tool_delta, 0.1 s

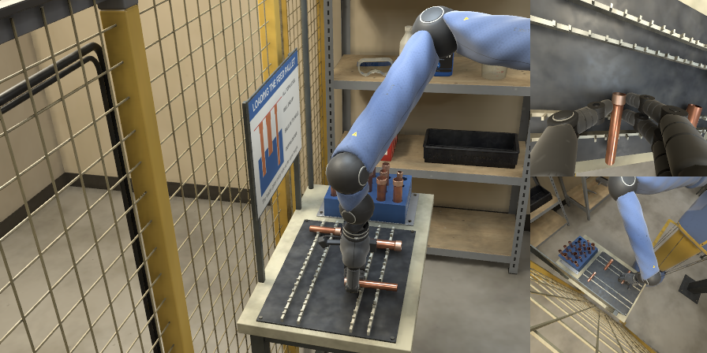R 156 945 1244, 1 96 28, 19 -27 94, 15, tips 0 -20 176, 15 20 178, -15 16 178. Base. Camera 976, -3 46 89, 100 7 0

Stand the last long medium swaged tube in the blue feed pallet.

R500501497500500500485t500520491i500484494m500485493 B500500500
